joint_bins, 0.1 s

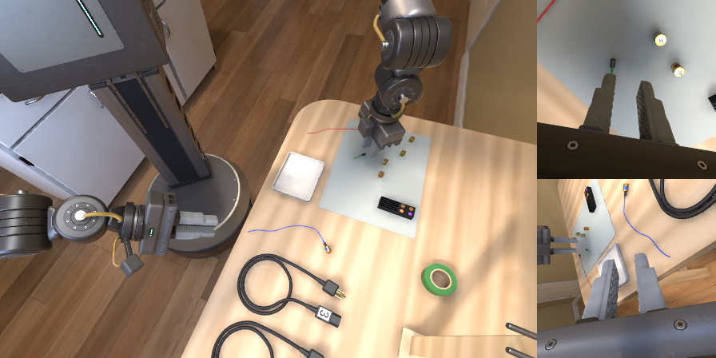R joints 73 9 -91 92 -27 -10 -43, 509 178 135, 12 84 -52, 40 -52 -75, 18. L joints 91 78 -108 94 -73 -1 15, 397 595 58, 0 0 -100, 100 0 0, 23. Torso joints 734. Camera 734 273 636, -50 8 -86, 28 96 -8

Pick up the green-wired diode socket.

127 128 129 125 128 136 128 42 127 130 128 126 129 129 131 52 128
